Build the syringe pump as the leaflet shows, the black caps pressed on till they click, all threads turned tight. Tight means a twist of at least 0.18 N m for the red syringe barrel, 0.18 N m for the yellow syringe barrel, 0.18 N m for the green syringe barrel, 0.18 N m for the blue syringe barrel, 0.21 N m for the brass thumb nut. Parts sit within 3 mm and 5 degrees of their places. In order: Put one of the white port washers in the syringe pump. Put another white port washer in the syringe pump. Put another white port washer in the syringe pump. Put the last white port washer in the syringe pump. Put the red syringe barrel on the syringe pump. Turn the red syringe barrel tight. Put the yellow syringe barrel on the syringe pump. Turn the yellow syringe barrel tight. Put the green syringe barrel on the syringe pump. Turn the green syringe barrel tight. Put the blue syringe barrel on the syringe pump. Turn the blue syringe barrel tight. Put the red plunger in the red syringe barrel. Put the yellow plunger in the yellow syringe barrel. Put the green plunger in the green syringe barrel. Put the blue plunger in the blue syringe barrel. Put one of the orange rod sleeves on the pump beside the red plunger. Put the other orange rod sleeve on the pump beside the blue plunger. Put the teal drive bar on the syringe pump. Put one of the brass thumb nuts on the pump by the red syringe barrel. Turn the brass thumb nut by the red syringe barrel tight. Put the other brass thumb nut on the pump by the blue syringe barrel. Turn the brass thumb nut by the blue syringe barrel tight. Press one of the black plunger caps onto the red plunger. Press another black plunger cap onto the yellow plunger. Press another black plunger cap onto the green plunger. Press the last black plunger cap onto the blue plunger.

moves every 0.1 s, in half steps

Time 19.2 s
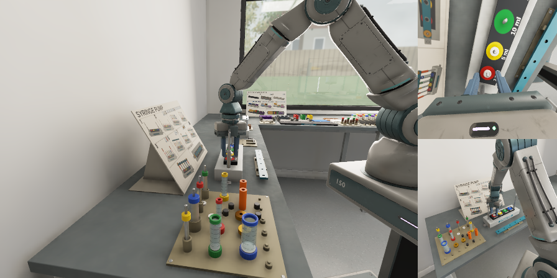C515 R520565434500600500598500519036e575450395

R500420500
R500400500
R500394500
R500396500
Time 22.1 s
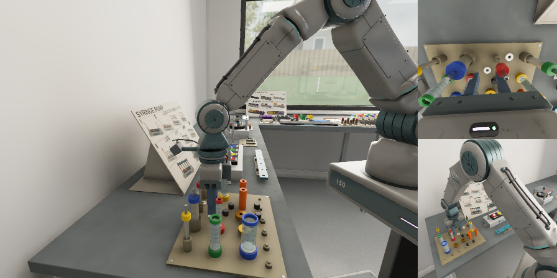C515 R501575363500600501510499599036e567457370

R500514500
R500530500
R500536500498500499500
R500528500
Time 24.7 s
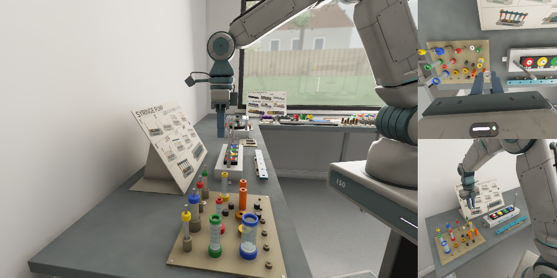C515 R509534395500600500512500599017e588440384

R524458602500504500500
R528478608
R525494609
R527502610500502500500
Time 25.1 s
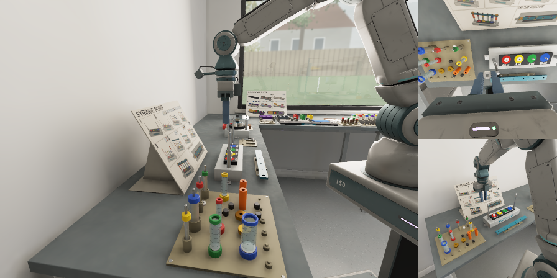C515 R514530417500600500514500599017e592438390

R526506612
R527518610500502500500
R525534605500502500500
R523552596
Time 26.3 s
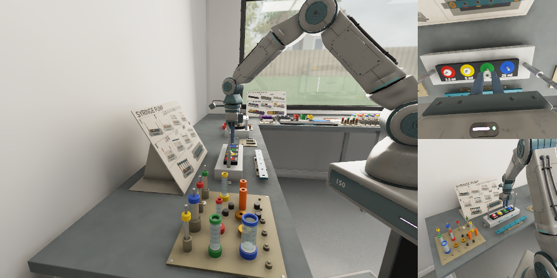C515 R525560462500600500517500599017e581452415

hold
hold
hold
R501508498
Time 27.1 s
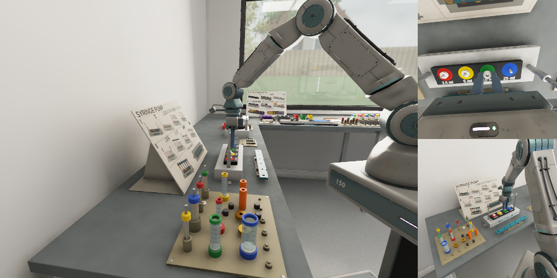C515 R525565462500600500517500599017e579453416

R500518500
R500518500
R500516500
hold
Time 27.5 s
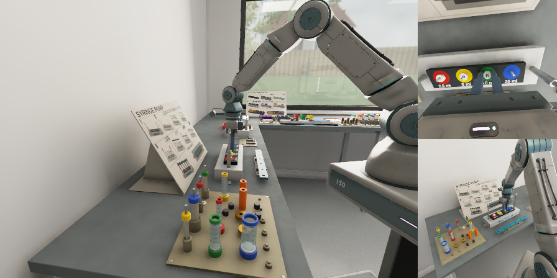C515 R525568462500600500517500599017e578455417

hold
R500502500
hold
R500502500500500500519
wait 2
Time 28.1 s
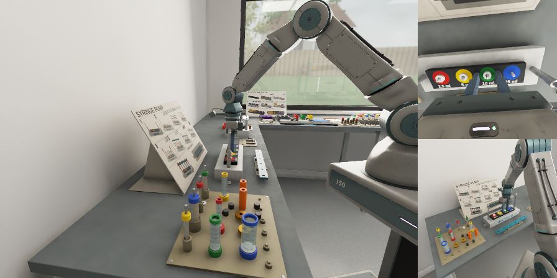C515 R525569462500600500517500599036e578455417

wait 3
R500484500
R500466500
R496436491500496500500
R490416476500492500500
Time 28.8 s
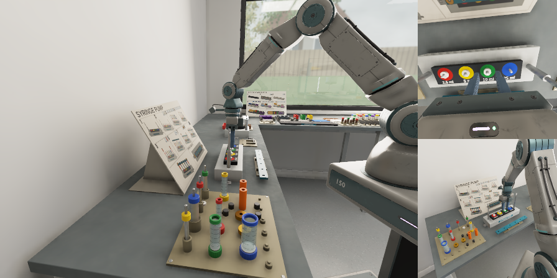C515 R525562461500600500516500599036e580452415

R483404456500484500500
R478404440500478500518
R472410430500474500500
R470414425498470499500
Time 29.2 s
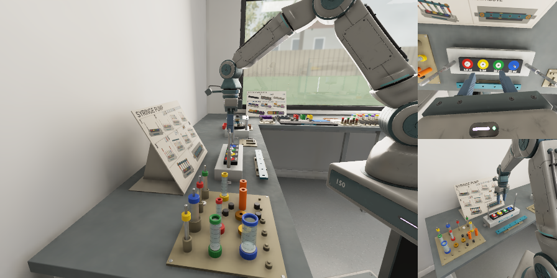C515 R520543450499600500502500600054e587444407

R465424417498468499500
R463436412501466498500
R461460404500462500500
R459482398500460500500
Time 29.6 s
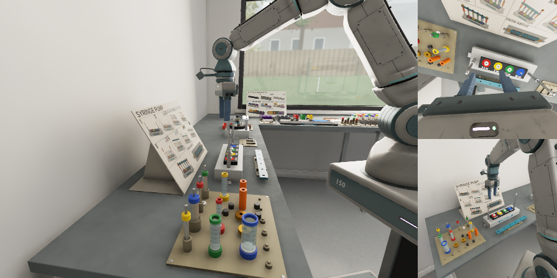C515 R513529432500600500478500597054e590441399

R459500398498460499500
R458512397498460499500
R459532400500462500500
R460550406500464500500
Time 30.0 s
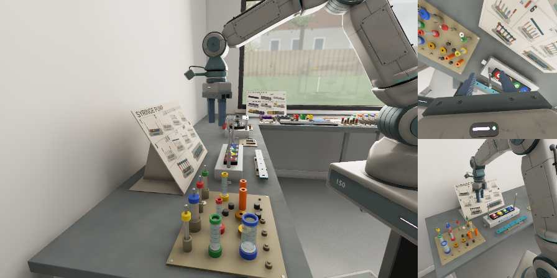C515 R505532411500600500451500587054e586442394

R464568410500466500500
R467576418499468502500
R469580419499468502500
R469582422500470500500
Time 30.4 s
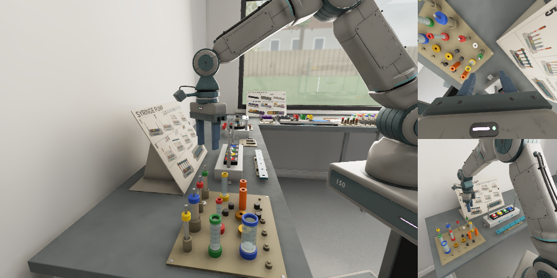C515 R499545396500600500434500576054e576448390

R471588427500472500500
R474592438499476502500
R483592459499484502500
R491584479500492500500
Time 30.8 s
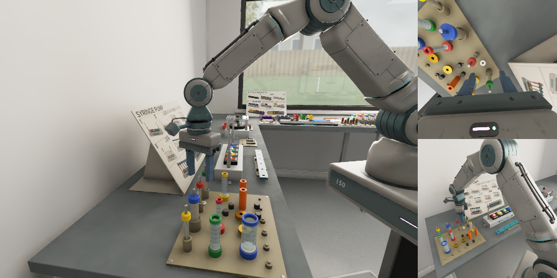C515 R493565381500600500421500561054e566457387

R497562494
R500538500
R502518501
hold
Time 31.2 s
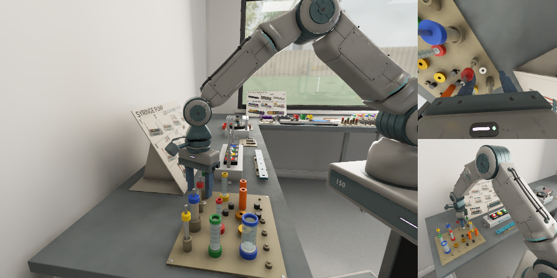C515 R492575380500600500420500560054e562462386

hold
hold
R500514500
R500530500
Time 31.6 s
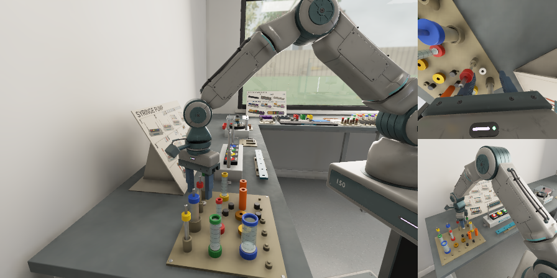C515 R492577380500600500420500560054e561462386

R502536501
R499528502
R502516501
hold
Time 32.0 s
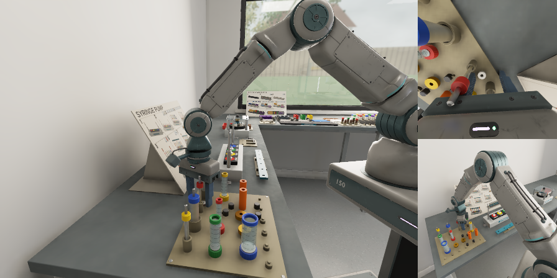C515 R492582380500600500420500560054e559465386

R500500500
R500498500499500502460
R500500500500500500460
R500500500500500500463
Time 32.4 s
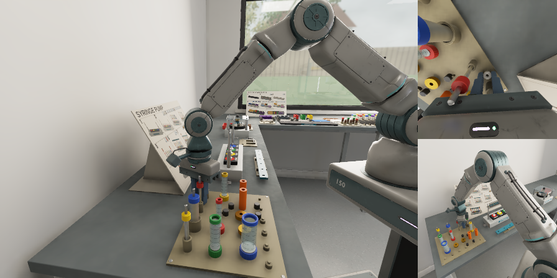C515 R493582380500600500420500560017e559465387

hold
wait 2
R500486500
R500466500
R500436500
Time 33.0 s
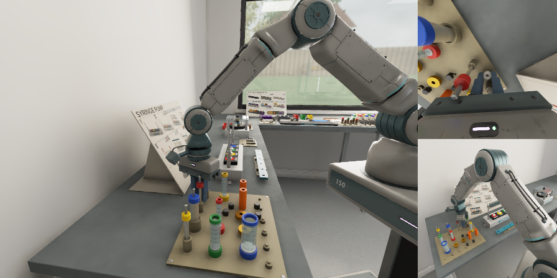C515 R492579380500600500420500560017e560464386

R500412500
R499392502
R501386503
R507388517500498500500
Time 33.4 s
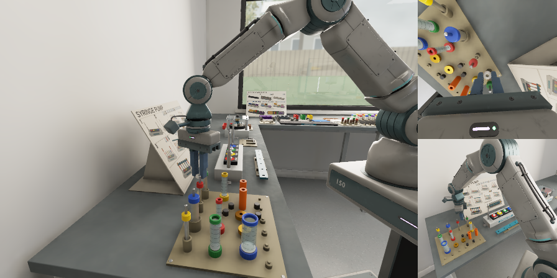C515 R493558381500600500420500560017e568455387

R511392533
R521402554498496499500
R526416569499494497500
R530436587501492498500
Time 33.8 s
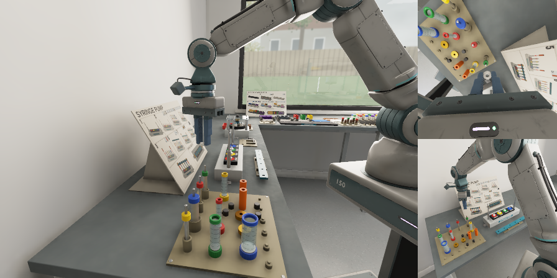C515 R496538390500600500418500558017e578447391

R534454598500492500500
R539476605500492500500
R541492609500492500500
R541500609500492500500
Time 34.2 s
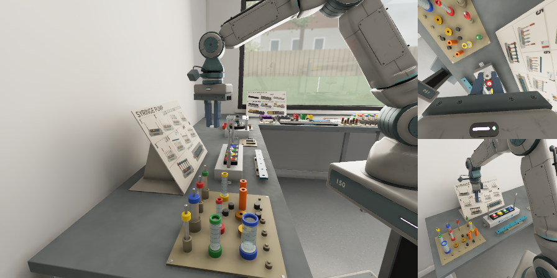C515 R504532411500600500415500553017e586443398

R539500608500492500500
R540502610501492498500
R538504610501492498500
R539516608500492500500
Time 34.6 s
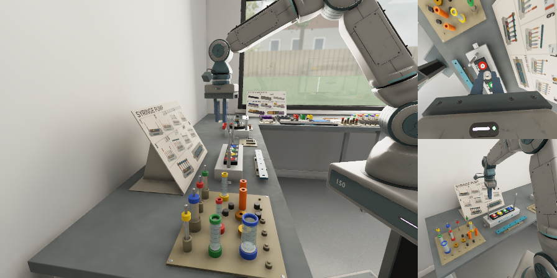C515 R511532431500600500413500549017e589443405

R538530602500492500500
R536548597500492500500
R533562591500492500500
R531574585500494500500
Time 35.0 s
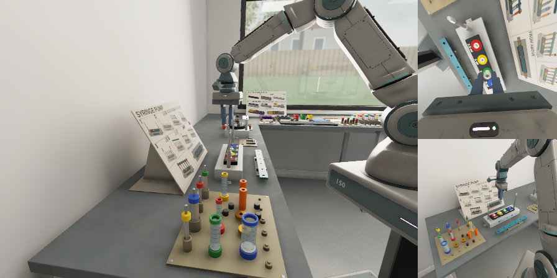C515 R519541454500600499410500543017e589446415

R530576582502494501500
R529574581502494501500
R529568577500494500500
R522552560500494500500
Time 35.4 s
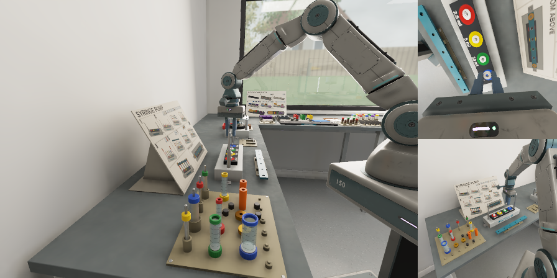C515 R524554469500600500408500539017e586453426

R513534539
R507514517
hold
hold
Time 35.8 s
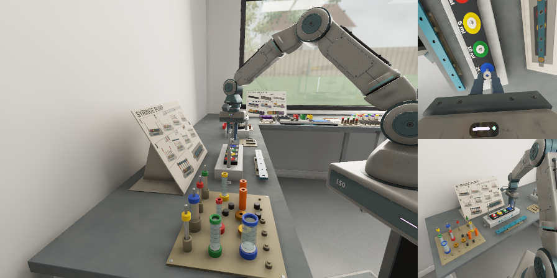C515 R527561476500600500407500537017e586456429

hold
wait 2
R500508500
R500518500
R500522500
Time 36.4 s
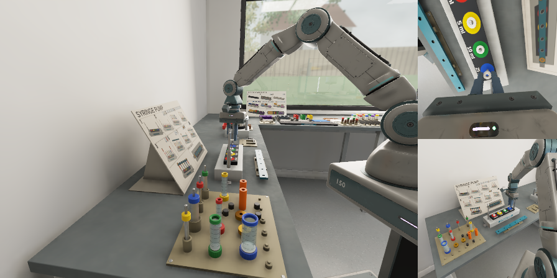C515 R527562476500600500407500537017e585457430

R500520500
R500518500
R500518500
R498518499
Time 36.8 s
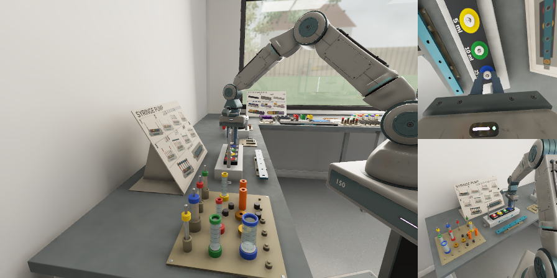C515 R527566476500600500407500537017e584458431

R499516497
hold
hold
R500504500500500500519
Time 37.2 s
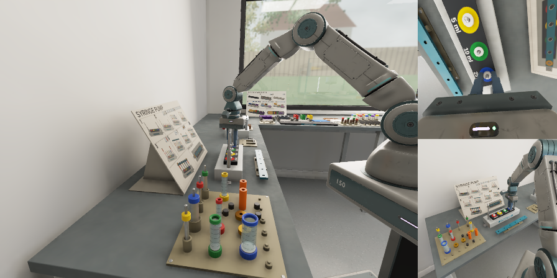C515 R527568476500600500407500537017e584459431

hold
hold
hold
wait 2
R500486500
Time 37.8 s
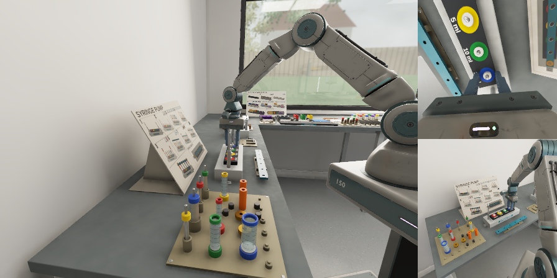C515 R527569476500600500407500537036e584459431

R500470496
R496442482
R493424462500498500500
R489414444500496500500
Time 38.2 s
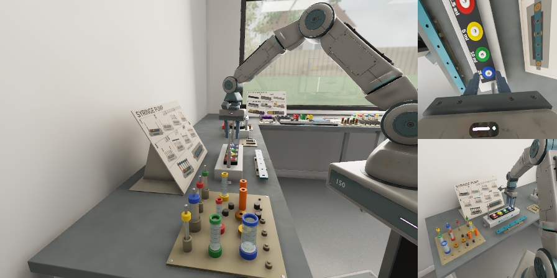C515 R526556471500600500407500537036e587454427

R489416433500496500500
R487418427500496500500
R486422422498496499500
R486426417498494499500
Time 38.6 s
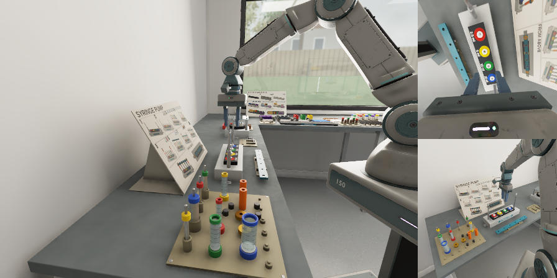C515 R523540456500600500406500534036e592445416

R484434412
R483452405500494500500
R480470398500494500500
R480486394500494500500
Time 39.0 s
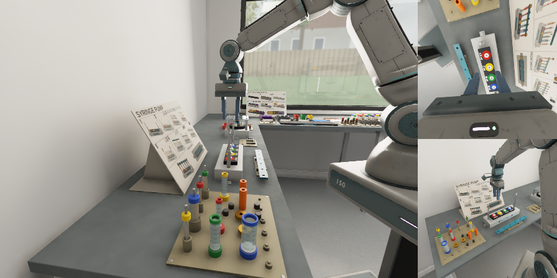C515 R520530436500600500405500530036e596440406

R481494392500494500500
R479500391500494500500
R479500391500494500500
R479500391498494499500
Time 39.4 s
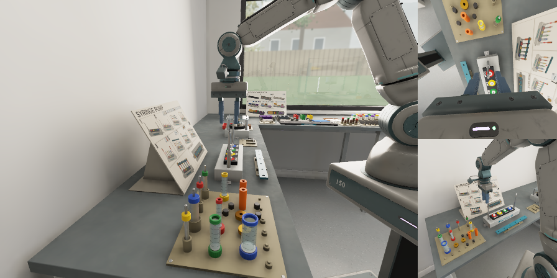C515 R516530413500600500403500526036e596438399

R480500389498494499500
R479500391500494500500
R479502391500494500500
R481512392500494500500
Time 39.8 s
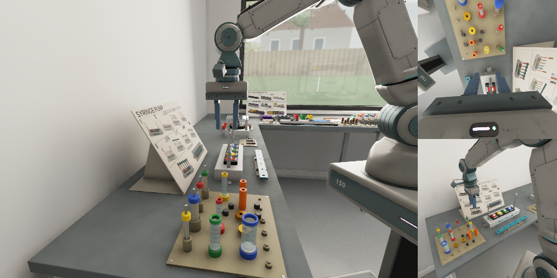C515 R512530391500600500402500522036e594438392

R481524396500494500500
R481542401500494500500
R482554406500494500500
R483568414499494502500
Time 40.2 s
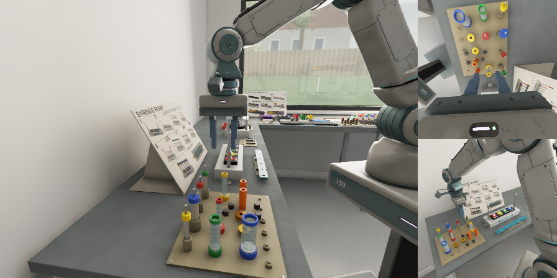C515 R508540370500600500402500518036e586441387

R484572416
R486570420500496500500
R486562424500496500500
R488546443500496500500
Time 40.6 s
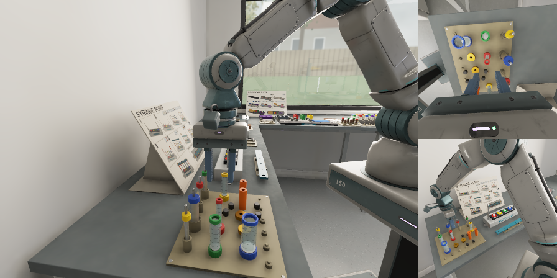C515 R505553354500600500401500515036e577448381

R492530464
R497514485
hold
hold
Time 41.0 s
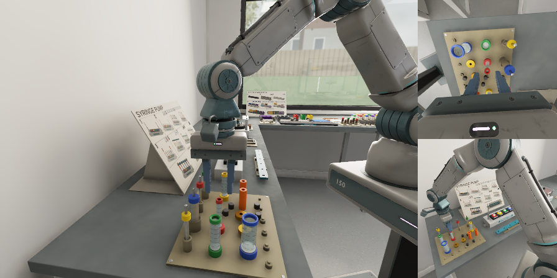C515 R505556351500600500401500514036e573450378

hold
R500498500
hold
R500498500
R500498500
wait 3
R500510500
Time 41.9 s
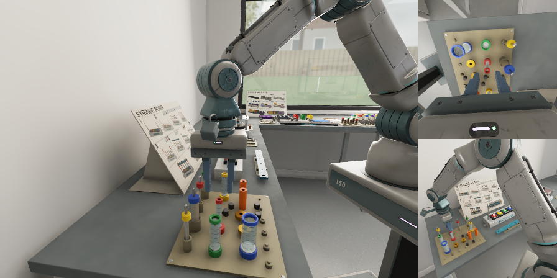C515 R504556351500600500401500514036e574450378

R499522497
R499532497
R498534499
R500530500
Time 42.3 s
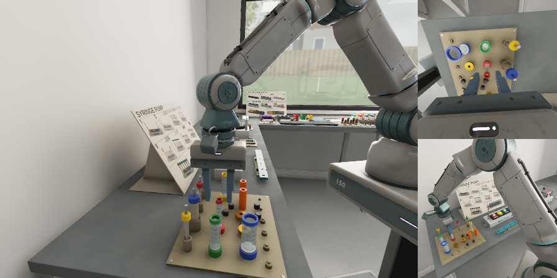C515 R504562351500600500401500514036e571452378

R500522500
hold
R502504501
hold
R500500500500500500464
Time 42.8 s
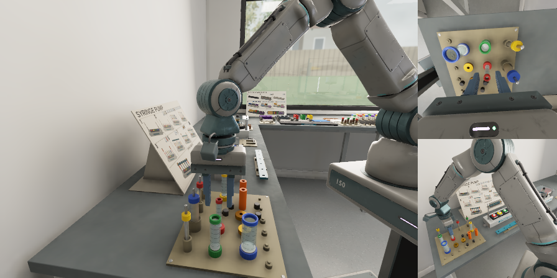C515 R504564351500600500401500514036e570453377

hold
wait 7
R500502500
hold
hold
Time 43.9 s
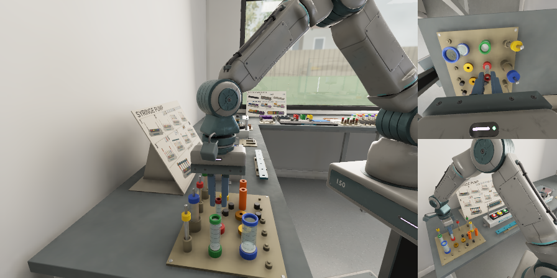C515 R504564351500600500401500514014e570453377

R500488500
R502470501
R502440501
R500414504499498502500
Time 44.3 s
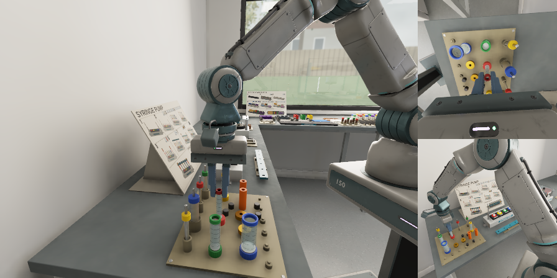C515 R505556351500600500401500514014e573451378

R502398517500492500500
R507396533498486499500
R510404553498478499500
R511410567500472500500
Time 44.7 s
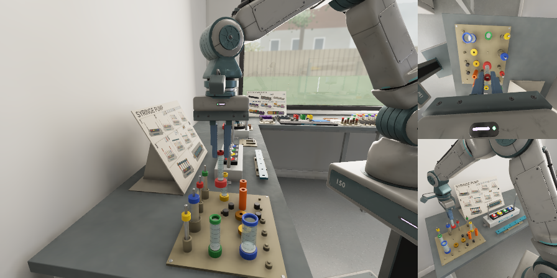C515 R506538357500600499400500505014e582443382

R514416576500468500500
R514418578501466498500
R514424583501464498500
R515430586500462500500
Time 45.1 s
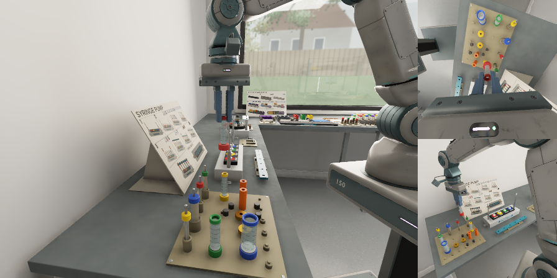C515 R509519375500600500403500478014e592438388

R518446594500460500500
R521462604500456500500
R521482609500454500500
R521494612498452499500
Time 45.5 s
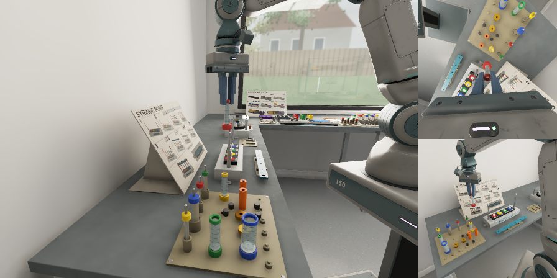C515 R512513394499600500412499452014e599436394

R520500611500452500500
R520502611500452500500
R521502612500452500500
R521502609500452500500
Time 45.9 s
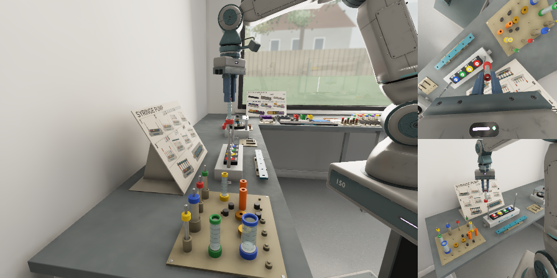C515 R517513420500600499436499423014e601436401

R517508598500456500500
R514520580500464500500
R508542552500476500500
R505564525
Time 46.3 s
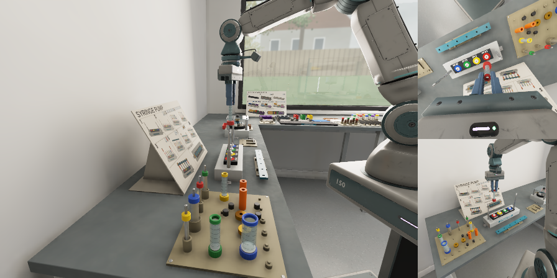C515 R519519434500600499455499411014e601438407

R502584508503496499500
R502596501
R500592500
R500578500
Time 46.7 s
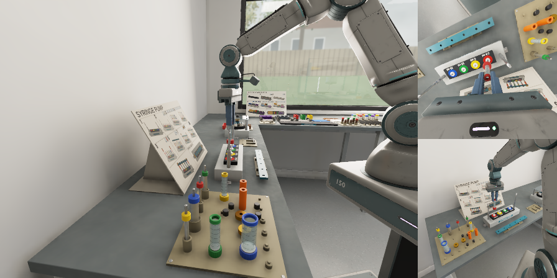C515 R520537435500600500455500411014e596441411

R501554498499500502500
R501532498
R500514500
hold
